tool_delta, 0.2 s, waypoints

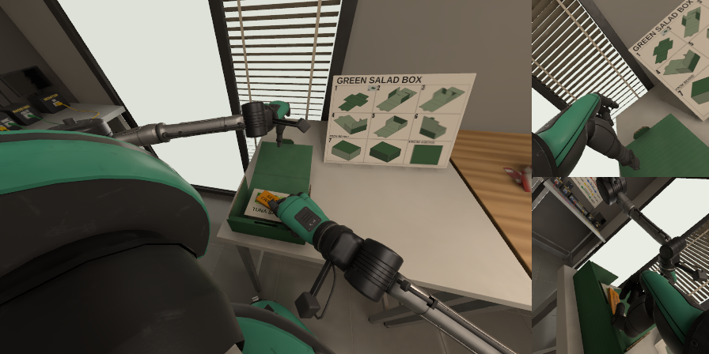R 15 387 231, -22 83 51, -61 -53 59, 1, tips 18 35 102, 19 58 107, 6 43 74, -10 40 66, -22 39 60. L 41 314 522, 16 88 44, -30 47 -83, 70, tips 15 12 123, 16 -103 125, 6 -44 74, -10 -40 66, -21 -39 59. Base. Head 41 42. Camera 1334, -4 72 69, 100 6 0

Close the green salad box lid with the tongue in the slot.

R500494509499500501509t502491503i500500501m500500500r500500500l500500500 L466498510485509500501t500500500i500497499m501501499r500500499l500500499 B500500500
